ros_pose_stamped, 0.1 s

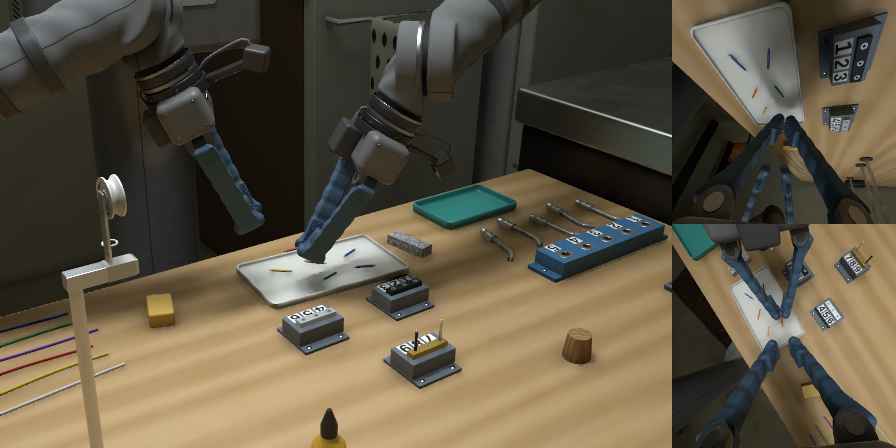R 404 -2 103, 14 40 -91, 95 -32 0, 16. L 428 70 53, -16 -47 -87, 95 -32 -1, 1. Camera 1192 -323 482, -79 44 -42, 48 88 1
right_pose: {position: {x: 0.4041, y: -0.0017, z: 0.1026}, orientation: {x: -0.793, y: -0.570, z: -0.176, w: 0.124}}
right_gripper: {position: 0.0160}
left_pose: {position: {x: 0.4284, y: 0.0700, z: 0.0533}, orientation: {x: 0.784, y: 0.565, z: -0.210, w: 0.148}}
left_gripper: {position: 0.0011}

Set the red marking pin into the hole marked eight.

right_pose: {position: {x: 0.4027, y: -0.0062, z: 0.1168}, orientation: {x: -0.796, y: -0.572, z: -0.163, w: 0.116}}
right_gripper: {position: 0.0190}
left_pose: {position: {x: 0.4293, y: 0.0700, z: 0.0616}, orientation: {x: 0.815, y: 0.531, z: -0.187, w: 0.135}}
left_gripper: {position: 0.0000}
